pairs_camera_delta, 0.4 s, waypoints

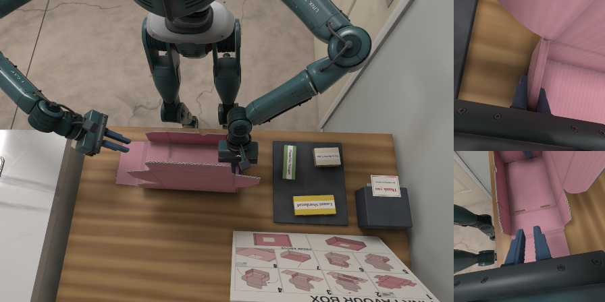R -291 -17 857, 68 32 66, -6 92 -38, 16. L 32 70 923, 0 70 71, -100 -5 4, 8. Base. Camera 920, -3 -32 -95

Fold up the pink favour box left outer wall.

R: position x=+45 y=-56 z=+39 rotation rx=+0.1 ry=-27.4 rz=+10.9 | L: position x=+24 y=-3 z=+4 rotation rx=-0.5 ry=-0.4 rz=-1.4 grip=-8 | base forward=+0 left=+0 turn_left=+0.0
